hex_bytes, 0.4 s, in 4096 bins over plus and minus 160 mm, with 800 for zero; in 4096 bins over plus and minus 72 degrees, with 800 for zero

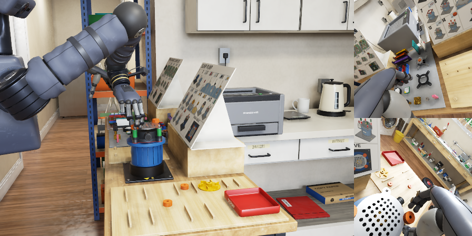R -145 253 1142, 2 100 -3, 52 -4 -85, 34, tips 15 22 125, 24 71 125, 7 71 125, -10 40 66, -22 39 59. L -321 206 1515, 0 100 0, -85 0 -53, 96, tips 15 12 123, 21 -106 124, 4 -106 125, -13 -107 122, -28 -104 102. Base. Camera 446, 0 20 98, 100 1 0

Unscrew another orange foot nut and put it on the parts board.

7FE7F98018008017ECC6380285F8008007A98018007B0801800800800800800800800800800800800800000800800800800800800800800800800800800800800800800800800
